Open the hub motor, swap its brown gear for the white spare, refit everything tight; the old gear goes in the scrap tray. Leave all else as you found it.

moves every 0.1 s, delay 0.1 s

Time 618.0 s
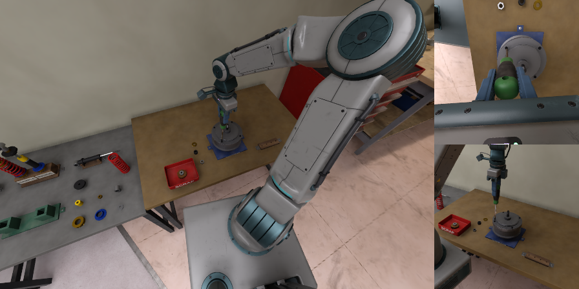C556 R506631369500600501443500582031e559531313 E488555

R500500500500438500500
R500500501501438500500e529528517
R500500501501437500500
R500501501500437500500e526531518
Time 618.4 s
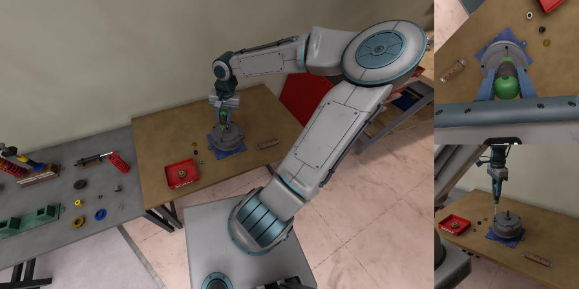C556 R506630370500600501400500508031e571540319 E488555

R500500500500438500500
R500500500501438501500e521532517
R500500500501438501500
R500501501501438500500e515532516
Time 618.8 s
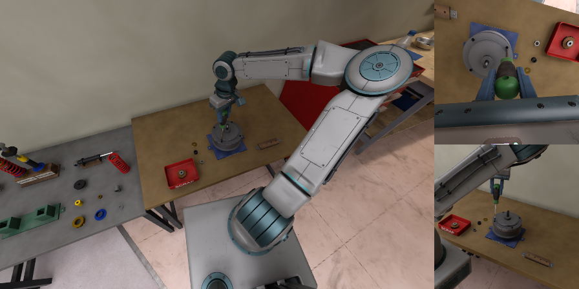C556 R506630370500600500432500427031e580553326 E488555

R499500501501437500500
R499500500501437500500e509531515
R500500500501438500500
R500501500500438500500e506530514
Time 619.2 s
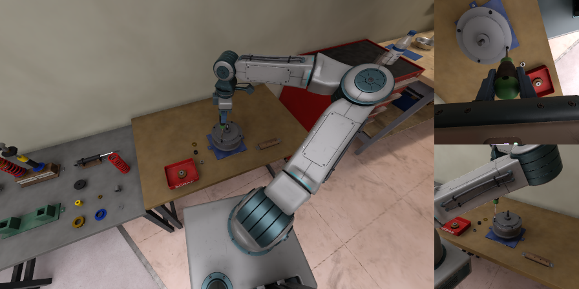C556 R506630370500600500515500401031e586566332 E488555

R499501500500437501500
R499503500501441501500e504528512
R500505499501462500500
R500506499500489500500
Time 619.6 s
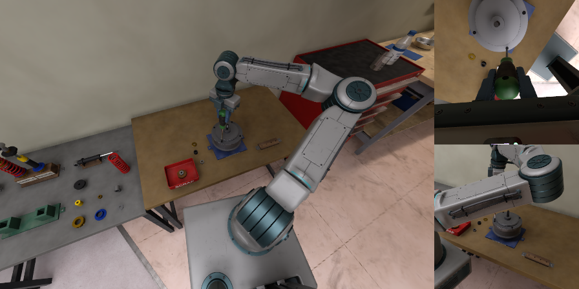C556 R506631371499600499585500448031e588578338 E488555

R500504500500523500500
R500503500499548499500e499482492
R500502500499561499500
R500502500499563499500e495474489
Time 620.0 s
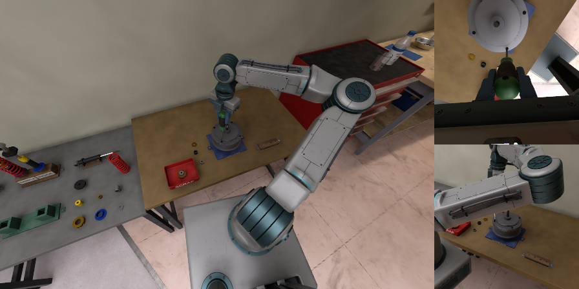C556 R506633371499600500573500432031e587576337 E488555

R500502500499564500500
R500502500499564500500e493473488
R500502500499564499500
R500502500499563499500e488471486
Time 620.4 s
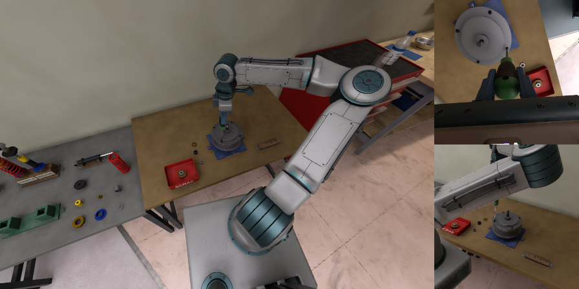C556 R506633371499600500493500400031e585565332 E488555

R500502499500563499500
R500502499500564500500e484470485
R500502499499564500500
R500502500499564500500e479471485
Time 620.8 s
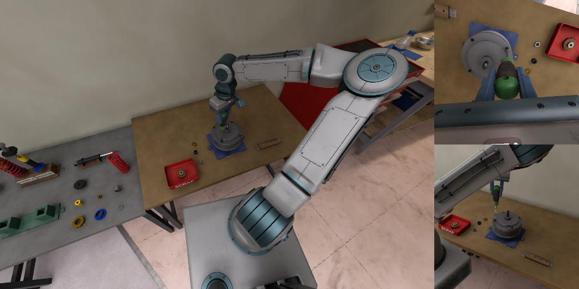C556 R506632370500600500418500443031e579552326 E488555

R499502500499563499500
R499502499499563499500e473472485
R499502499500564499500e473474485
R499502499500564500500
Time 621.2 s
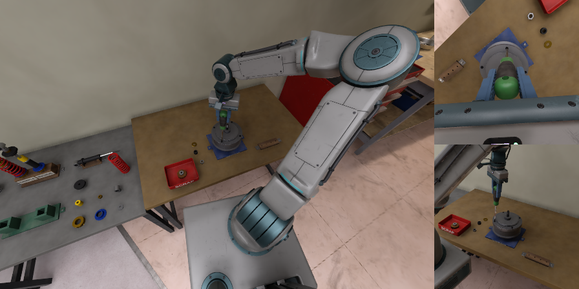C556 R506633370500600500404500528031e570540320 E488555

R499502500500564500500e470478485
R499502500499563500500
R499502500499563500500e471483488
R499502499500564500500
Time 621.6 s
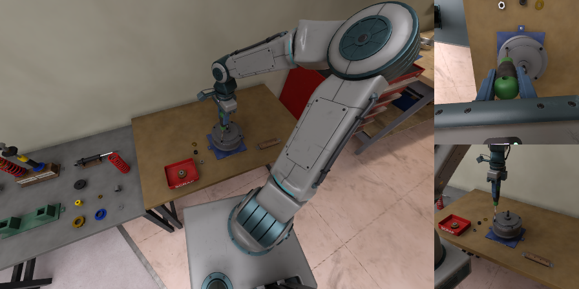C556 R506632370501600500462500592031e558531314 E488555

R499502499500564499500e474488491
R499502500499560499500
R500502500499539500500
hold
